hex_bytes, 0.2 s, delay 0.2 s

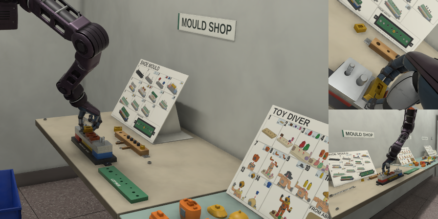R -264 518 1584, -12 99 8, 87 6 48, 30, tips 14 17 105, 20 59 105, 5 59 105, -8 36 47, -18 35 42. Base. Camera 594, 1 27 96, 100 -4 0

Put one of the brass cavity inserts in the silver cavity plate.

7FD8038117FC7ED801CF7800800800800800800800800800800800800800800800800800800
